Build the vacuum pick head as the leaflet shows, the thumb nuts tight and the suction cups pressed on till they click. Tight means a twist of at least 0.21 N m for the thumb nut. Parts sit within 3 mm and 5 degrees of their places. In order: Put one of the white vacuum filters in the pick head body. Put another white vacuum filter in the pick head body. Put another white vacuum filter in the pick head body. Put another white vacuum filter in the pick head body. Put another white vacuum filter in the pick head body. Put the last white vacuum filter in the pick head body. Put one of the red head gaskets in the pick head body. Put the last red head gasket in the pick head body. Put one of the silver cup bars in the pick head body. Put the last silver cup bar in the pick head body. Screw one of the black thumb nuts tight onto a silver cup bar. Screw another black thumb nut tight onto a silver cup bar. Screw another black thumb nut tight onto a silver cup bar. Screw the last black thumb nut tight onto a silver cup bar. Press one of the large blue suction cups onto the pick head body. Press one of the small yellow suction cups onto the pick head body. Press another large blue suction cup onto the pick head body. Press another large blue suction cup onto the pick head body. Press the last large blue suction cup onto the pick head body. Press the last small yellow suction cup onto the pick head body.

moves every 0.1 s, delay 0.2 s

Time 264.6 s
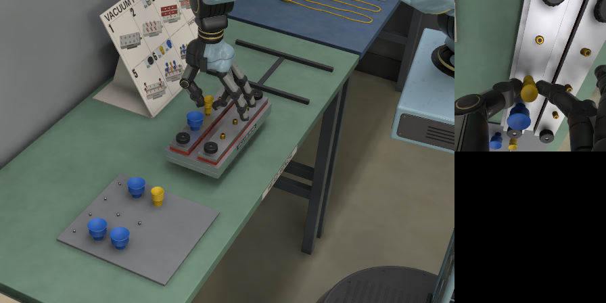C538 R499755625503600499597497474016t500478675i530600674m500517677r470597675e538607552

R500506500i500496502r500498501
R501507500
R501507500
R501504500
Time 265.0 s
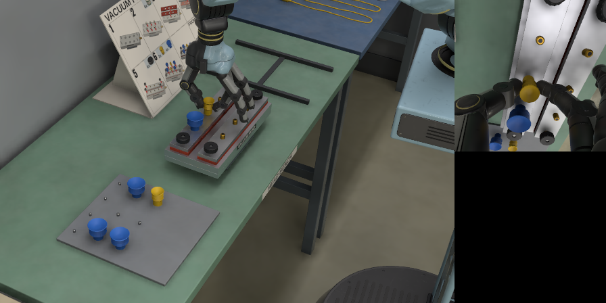C538 R499757625503600499597497474017t500477675i530596676m500517677r470596676e537608552

R501505500
R500507500
R500500500
hold
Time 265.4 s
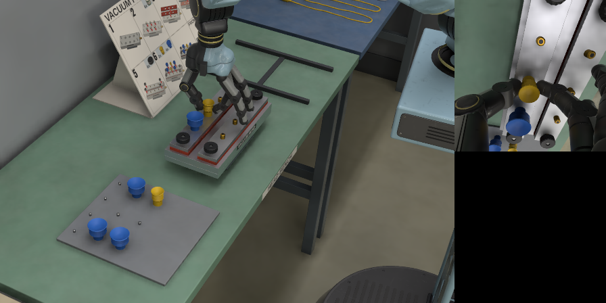C538 R499758625502600499597497474019t500476675i530596676m500518677r470595676e537609552

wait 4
R501500499t500522492i500499500m500468485
Rt500510497m500485495
R501499500t500500499i500501500m500499500
Rt500500499i500501500m500501500
Rt500500499
Rm500501500
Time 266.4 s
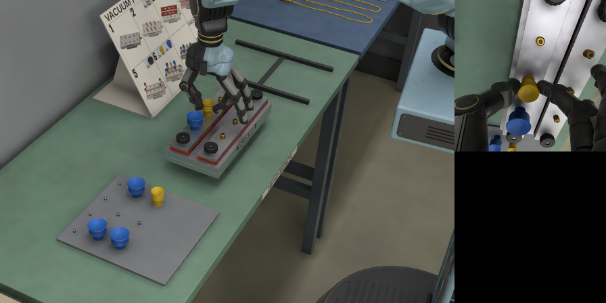C538 R499757625503600499597497474022t500473676i530595676m500519678r470595676e537608552

Rt500499500m500501500
Rt500496500i500505497m500507500r500505497
Rt500494500i500516491m500509500r500515492
Rt500494500i500517490m500507500r500517491
Rt500498500i500516490r500520487
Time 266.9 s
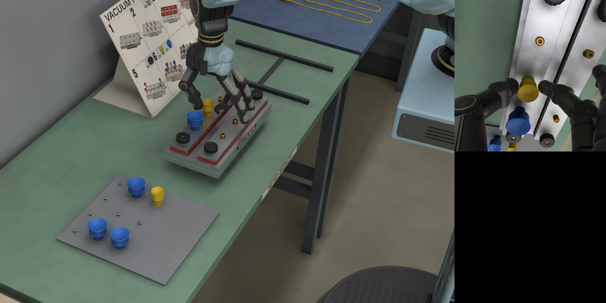C538 R499757625503600499597497474031t500470675i530598675m500524678r470598674e537608552

R500496500t500498500i500514490m500503500r500514490
R500488500t500495500i500511492m500506500r500511492
R498480496500499500500t500496500i500507494m500506500r500506495
R493473489500498500500t500498500
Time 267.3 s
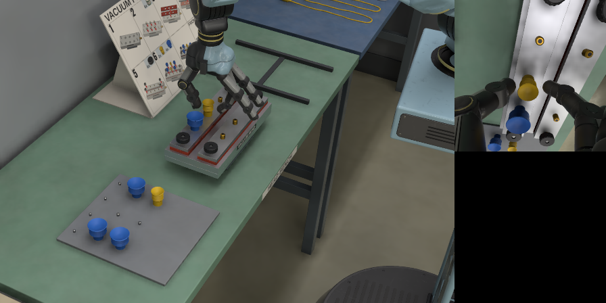C538 R499756625503600499597497474041t500466676i530620661m500530678r470620661e537608552

R485476475500497500500r500501498
R476487460500495500500i500503497r500504497e513501472
R470496451501493499500
R468500448501491499500r500503497
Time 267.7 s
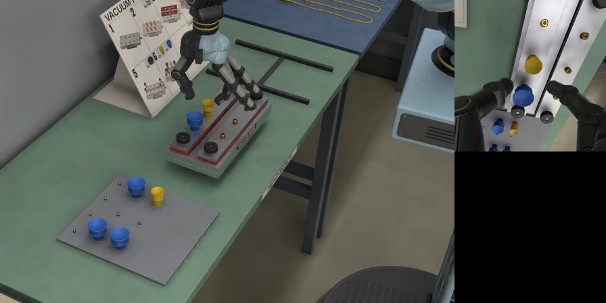C538 R494746617502600499597498478049t500463676i530622659m500535678r470621660e543602548

R468501449500490500500
R469500449499490501500e505510478
R469500448499489501500e505511479
R468501448500488500500e503513482
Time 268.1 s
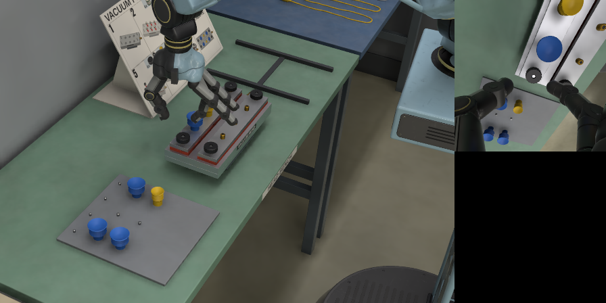C538 R480746595503600500600497491049t500463676i530622659m500535678r470625657e547606535

R468500449499489500500e502514484
R469500450499489501500
R469501448499488501500
R469500448499488501500
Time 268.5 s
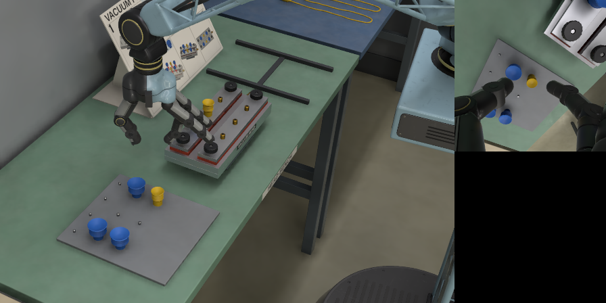C538 R466746573504600501600496508049t500463676i530622659m500535678r470624657e548612526

R468501450500489501500
R469502449499490500500e494524489
R472513453499490500500
R476530461499491501500
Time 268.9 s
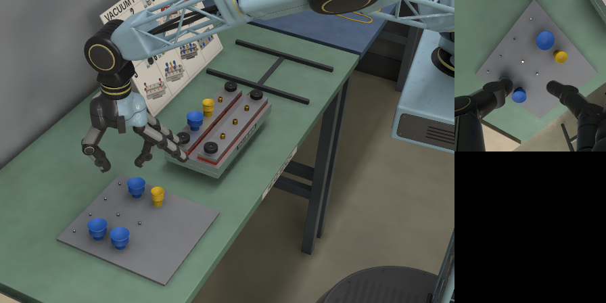C538 R452746550503600502597496525049t500463676i530622659m500535678r470624657e547620521

R483540474499493501500
R490541486499495501500
R496535495499496502500
R499525499
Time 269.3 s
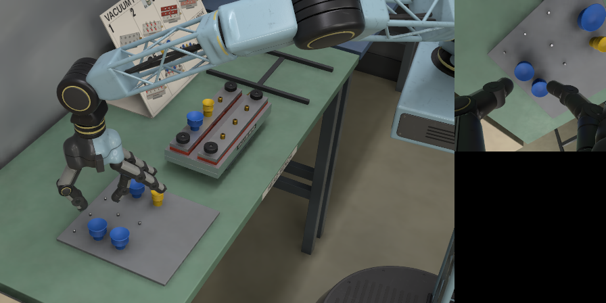C538 R442761534504600502592496538049t500463676i530622659m500535678r470624657e541638518

R500513502
R501505502
R501501501500500500500
hold
